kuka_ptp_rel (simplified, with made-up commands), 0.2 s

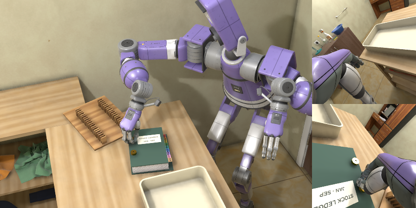R joints 119 67 -89 119 54 -68 63, 539 -243 64, 1 1 -100, 100 -4 1, 0, tips 27 47 120, 22 55 124, 6 59 125, -10 43 56. L joints 91 77 -25 137 74 -103 62, 421 299 204, 0 0 -100, -97 -25 0, 96, tips 15 12 123, 21 -106 124, 4 -106 125, -13 -107 122. Torso joints 317. Base. Camera 1642 659 1378, -64 -45 -62, -55 83 -4

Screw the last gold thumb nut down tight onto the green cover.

R: PTP_REL {A1 0.09, A2 0.08, A3 0.07, A4 0.08, A5 0.12, A6 -0.09, A7 -0.07}
R: GRIP(0.3)
R: SET_thumb({thumb_x 1.4, thumb_y -7.0, thumb_z 3.7})
R: SET_index({index_x 1.3, index_y 4.7, index_z 2.4})
R: SET_middle({middle_x -0.3, middle_y 3.9, middle_z 1.6})
R: SET_ring({ring_x 0.0, ring_y -0.6, ring_z 2.0})
